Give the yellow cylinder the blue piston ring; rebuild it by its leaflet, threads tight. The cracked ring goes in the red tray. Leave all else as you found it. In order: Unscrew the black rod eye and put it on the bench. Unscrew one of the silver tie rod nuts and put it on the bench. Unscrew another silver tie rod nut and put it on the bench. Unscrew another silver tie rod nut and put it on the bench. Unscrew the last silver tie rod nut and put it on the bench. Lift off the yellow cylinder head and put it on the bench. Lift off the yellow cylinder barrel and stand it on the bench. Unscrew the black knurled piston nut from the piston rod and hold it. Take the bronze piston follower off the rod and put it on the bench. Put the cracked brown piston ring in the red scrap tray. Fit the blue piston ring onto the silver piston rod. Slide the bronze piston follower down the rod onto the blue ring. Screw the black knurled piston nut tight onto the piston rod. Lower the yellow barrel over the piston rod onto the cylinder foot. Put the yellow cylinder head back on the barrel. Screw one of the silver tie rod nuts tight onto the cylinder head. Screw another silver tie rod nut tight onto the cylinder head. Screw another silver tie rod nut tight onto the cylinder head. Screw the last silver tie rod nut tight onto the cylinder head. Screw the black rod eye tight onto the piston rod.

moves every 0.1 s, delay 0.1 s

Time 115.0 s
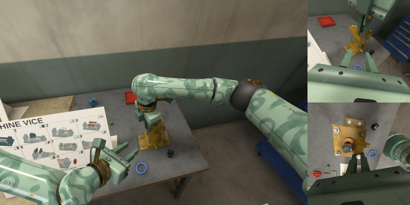C544 R496614329501600500564499423012e566559316 L481613306547550573584499446036e391552273 E487544

R501500497499444500500
R501500497499444501500
R501500497499444501500
R501500497499443500500
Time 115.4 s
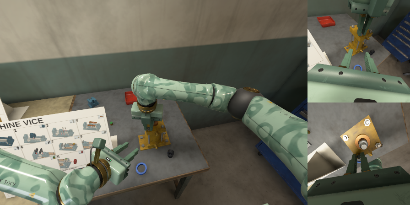C544 R496614329500600501600500499012e566564314 L481613306547550573584499446036e391552273 E487544

R501500497499444500500e497514494
R501500497499444500500
R501500497499444501500
R501500497499443501500
